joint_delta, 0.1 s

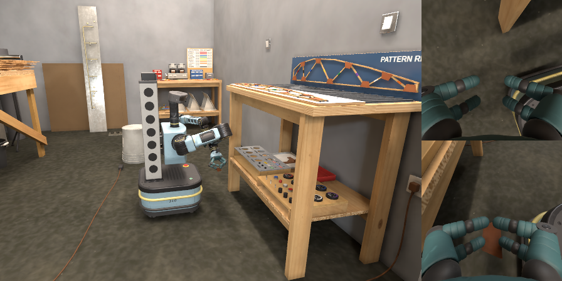R joints 109 4 -117 109 -77 106 93, 342 -118 296, 6 -70 -71, -100 -8 -1, 4, tips 19 -11 107, 19 9 105, -19 18 109, -19 -18 109. L joints 110 82 -99 143 -87 87 -49, 342 240 347, 16 -6 -98, -34 -94 0, 33, tips 19 25 109, 19 -24 109, -19 -25 109, -19 25 109. Torso joints 32. Base. Camera -118 -1750 998, 23 93 -28, 97 -24 0

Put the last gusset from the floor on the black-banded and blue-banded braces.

R550487499480572491499501t500500500i500500500m500492496r500508496 L502506501507503503502501t500499500i500500500m500500500r500500500
